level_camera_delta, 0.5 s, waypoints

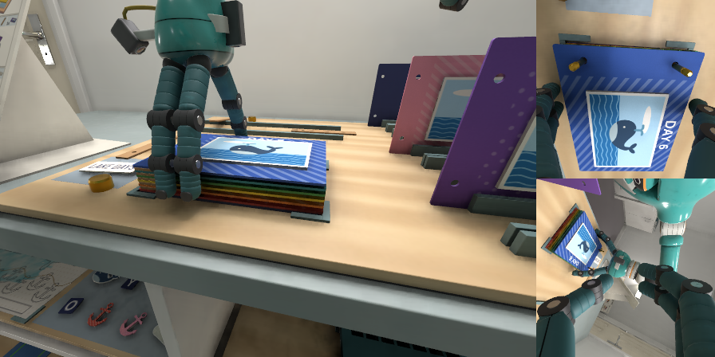R 165 -109 268, -86 32 -41, -12 -89 -43, 28, tips 0 -23 145, 12 22 147, -12 22 147. L -57 79 240, 6 100 2, 22 -3 97, 126, tips 0 81 142, 12 -79 144, -12 -79 144. Base. Head 13 25. Camera 896, 0 42 91, 100 0 0

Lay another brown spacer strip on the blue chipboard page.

R500500500500500500501t500499500i500500500m500500500 L500464500t500500500i500500500m500500500 B500500500
